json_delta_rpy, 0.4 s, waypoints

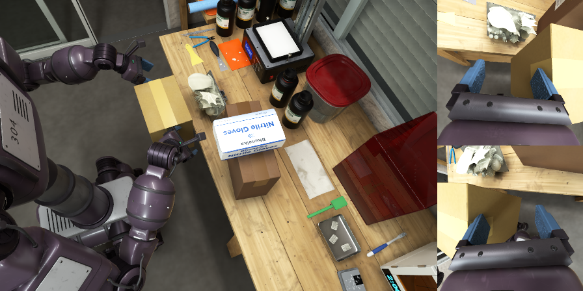R 486 -24 1016, 46 46 -76, 29 -88 -36, 87. L 452 276 1023, 72 -17 -67, -11 -99 13, 87. Camera 415 -428 1898, 18 36 -91, 93 -36 5

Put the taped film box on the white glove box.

{"right": {"position": {"x": -4.5, "y": -38.6, "z": 86.1}, "rotation": {"roll": 0.7, "pitch": -0.2, "yaw": 1.2}, "grip": 0.99}, "left": {"position": {"x": 25.7, "y": -69.7, "z": 86.7}, "rotation": {"roll": -1.6, "pitch": -0.5, "yaw": -0.6}, "grip": 1.00}}
